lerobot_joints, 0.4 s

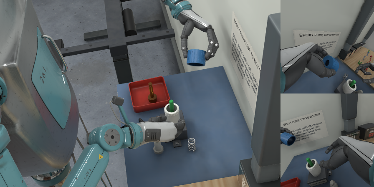R joints 5 31 -49 120 -21 -50 118, 400 -49 135, 38 73 -57, 88 -47 -1, 19, tips 15 23 124, 16 71 126, 6 44 74. L joints 59 45 -73 79 127 -37 -3, 509 116 212, -28 -77 -57, -94 35 0, 45, tips 14 -16 124, 21 -76 125, 4 -76 125. Torso joints 525. Camera 337 -719 955, -1 70 -72, 98 -12 -13
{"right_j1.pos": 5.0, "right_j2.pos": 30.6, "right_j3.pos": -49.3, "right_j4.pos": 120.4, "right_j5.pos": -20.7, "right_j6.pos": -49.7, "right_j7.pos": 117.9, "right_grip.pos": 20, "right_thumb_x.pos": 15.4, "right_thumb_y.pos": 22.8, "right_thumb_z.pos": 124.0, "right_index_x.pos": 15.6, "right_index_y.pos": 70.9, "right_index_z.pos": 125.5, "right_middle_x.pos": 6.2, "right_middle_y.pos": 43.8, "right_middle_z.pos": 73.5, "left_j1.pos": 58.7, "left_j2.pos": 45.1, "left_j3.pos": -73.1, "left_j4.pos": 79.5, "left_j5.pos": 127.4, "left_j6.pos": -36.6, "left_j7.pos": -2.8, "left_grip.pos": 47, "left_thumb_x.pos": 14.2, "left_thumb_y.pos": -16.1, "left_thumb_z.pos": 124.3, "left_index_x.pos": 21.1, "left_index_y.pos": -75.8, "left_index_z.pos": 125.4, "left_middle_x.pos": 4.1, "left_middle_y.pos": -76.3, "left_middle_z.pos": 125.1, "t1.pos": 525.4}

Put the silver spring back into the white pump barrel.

{"right_j1.pos": 7.1, "right_j2.pos": 36.9, "right_j3.pos": -47.3, "right_j4.pos": 106.6, "right_j5.pos": -16.2, "right_j6.pos": -30.9, "right_j7.pos": 119.5, "right_grip.pos": 21, "right_thumb_x.pos": 15.5, "right_thumb_y.pos": 22.5, "right_thumb_z.pos": 124.1, "right_index_x.pos": 15.4, "right_index_y.pos": 71.0, "right_index_z.pos": 125.6, "right_middle_x.pos": 6.1, "right_middle_y.pos": 43.9, "right_middle_z.pos": 73.7, "left_j1.pos": 58.7, "left_j2.pos": 45.1, "left_j3.pos": -73.1, "left_j4.pos": 79.4, "left_j5.pos": 127.5, "left_j6.pos": -36.6, "left_j7.pos": -2.9, "left_grip.pos": 31, "left_thumb_x.pos": 16.4, "left_thumb_y.pos": -38.1, "left_thumb_z.pos": 120.3, "left_index_x.pos": 20.4, "left_index_y.pos": -62.2, "left_index_z.pos": 123.0, "left_middle_x.pos": 4.2, "left_middle_y.pos": -69.3, "left_middle_z.pos": 123.6, "t1.pos": 525.5}
